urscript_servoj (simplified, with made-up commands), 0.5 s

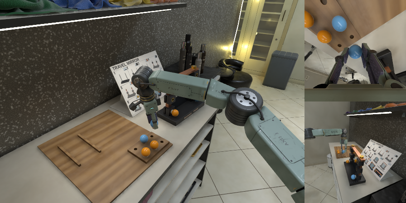R joints 40 110 -103 54 -79 98 -39, 853 -203 97, -6 -24 -97, 78 -62 10, 35. Torso joints 618. Base. Camera 445 393 625, 50 -71 -50, -81 -58 1
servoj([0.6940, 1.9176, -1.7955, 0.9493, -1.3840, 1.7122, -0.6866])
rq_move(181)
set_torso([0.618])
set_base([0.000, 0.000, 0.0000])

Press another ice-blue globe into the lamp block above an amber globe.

servoj([0.9386, 1.9372, -1.6841, 1.2848, -1.5184, 1.5276, -0.3003])
rq_move(203)
